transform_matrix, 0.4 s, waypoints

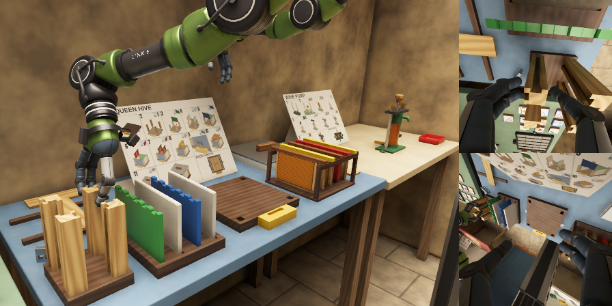R 658 -237 369, -27 50 -82, -14 -87 -48, 75, tips 0 -46 146, 12 46 147, -12 46 147. L 635 353 162, 11 18 -98, -93 38 -3, 44, tips 0 31 146, 12 -30 147, -12 -30 147. Base. Camera 114 828 455, 40 -87 -29, -90 -43 3
right matrix: 0.953 -0.137 -0.269 0.658 0.017 -0.865 0.501 -0.237 -0.302 -0.482 -0.822 0.369; gripper: 0.075; thumb: 0.000 -0.046 0.146; index: 0.012 0.046 0.147; middle: -0.012 0.046 0.147
left matrix: -0.363 -0.926 0.108 0.635 -0.908 0.377 0.182 0.353 -0.209 -0.032 -0.977 0.162; gripper: 0.044; thumb: 0.000 0.031 0.146; index: 0.012 -0.030 0.147; middle: -0.012 -0.030 0.147
base: 0.000 0.000 0.000

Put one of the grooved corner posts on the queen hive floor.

right matrix: 0.953 -0.137 -0.270 0.658 0.017 -0.865 0.501 -0.237 -0.302 -0.483 -0.822 0.369; thumb: 0.000 -0.047 0.146
left matrix: -0.362 -0.926 0.109 0.636 -0.909 0.377 0.180 0.353 -0.208 -0.034 -0.978 0.158; gripper: 0.037; thumb: 0.000 0.027 0.146; index: 0.012 -0.025 0.147; middle: -0.012 -0.025 0.147
